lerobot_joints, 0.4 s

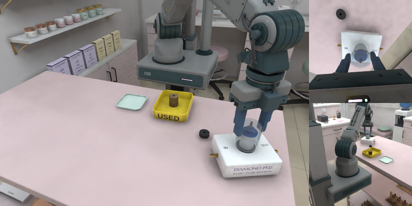R joints -31 51 15 60 -12 71 7, 581 402 112, 0 0 -100, -60 80 0, 53. Torso joints 515. Base. Camera 1031 366 445, -76 -36 -54, -40 92 -4
{"j1.pos": -30.6, "j2.pos": 50.8, "j3.pos": 14.7, "j4.pos": 59.9, "j5.pos": -12.1, "j6.pos": 70.6, "j7.pos": 7.0, "grip.pos": 48, "t1.pos": 515.1, "forward.pos": 0.0, "left.pos": 0.0, "turn_left.pos": 0.0}

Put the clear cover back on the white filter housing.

{"j1.pos": -30.6, "j2.pos": 51.2, "j3.pos": 14.6, "j4.pos": 60.3, "j5.pos": -12.1, "j6.pos": 69.8, "j7.pos": 7.1, "grip.pos": 39, "t1.pos": 515.1, "forward.pos": 0.0, "left.pos": 0.0, "turn_left.pos": 0.0}
